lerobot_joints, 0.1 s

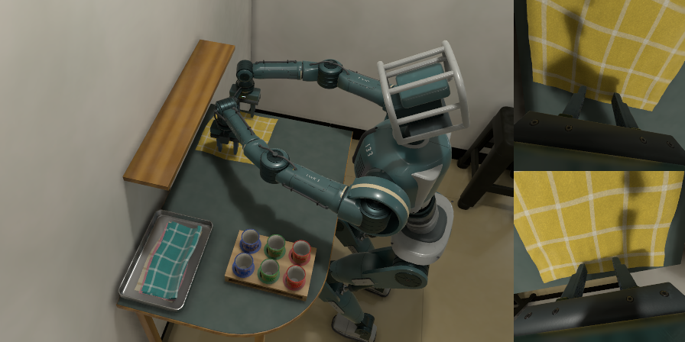R joints 87 13 -91 38 89 -88 -77, 637 -178 790, 0 -1 -100, 98 20 0, 47. L joints 88 -3 -92 34 91 -87 -41, 608 23 792, 0 0 -100, -98 -20 0, 47. Torso joints 251. Base. Camera 56 998 2064, 25 -57 -78, -90 -43 2
{"right_j1.pos": 87.5, "right_j2.pos": 13.5, "right_j3.pos": -90.5, "right_j4.pos": 37.7, "right_j5.pos": 88.9, "right_j6.pos": -87.6, "right_j7.pos": -77.3, "right_grip.pos": 43, "left_j1.pos": 88.1, "left_j2.pos": -3.3, "left_j3.pos": -92.4, "left_j4.pos": 34.2, "left_j5.pos": 90.9, "left_j6.pos": -86.9, "left_j7.pos": -40.7, "left_grip.pos": 43, "t1.pos": 250.8, "forward.pos": 0.0, "left.pos": 0.0, "turn_left.pos": 0.0}

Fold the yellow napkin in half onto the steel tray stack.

{"right_j1.pos": 87.5, "right_j2.pos": 12.8, "right_j3.pos": -90.4, "right_j4.pos": 36.5, "right_j5.pos": 88.9, "right_j6.pos": -87.7, "right_j7.pos": -78.0, "right_grip.pos": 43, "left_j1.pos": 88.0, "left_j2.pos": -3.7, "left_j3.pos": -92.4, "left_j4.pos": 33.6, "left_j5.pos": 90.7, "left_j6.pos": -86.7, "left_j7.pos": -41.0, "left_grip.pos": 43, "t1.pos": 250.8, "forward.pos": 0.0, "left.pos": 0.1, "turn_left.pos": 0.0}
